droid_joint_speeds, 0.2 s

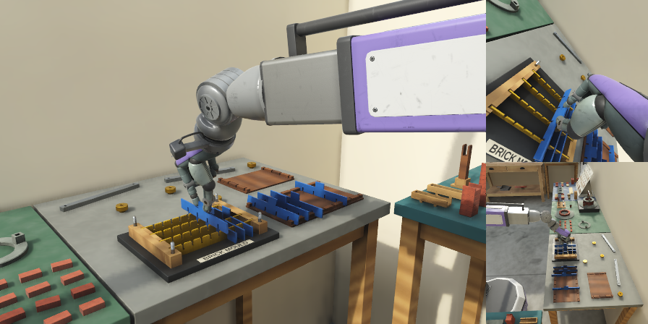R joints -16 82 90 -19 -47 12, 708 150 67, 4 -19 -98, 99 15 1, 2, tips 16 31 122, 15 65 123, 7 32 70, -8 29 64, -17 30 57. Torso joints 697. Base. Camera 70 438 337, 83 -49 -27, -51 -86 -1

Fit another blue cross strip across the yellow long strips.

[0.00, 0.00, 0.002, 0.01, 0.01, -0.06, 1.00, 0.000, 0.000, 0.000, 0.000, 0.000, 0.000, 0.000, 0.000, 0.000, 0.000, 0.000, 0.000, 0.000, 0.000, 0.000, 0.000, 0.000, 0.000, 0.00]
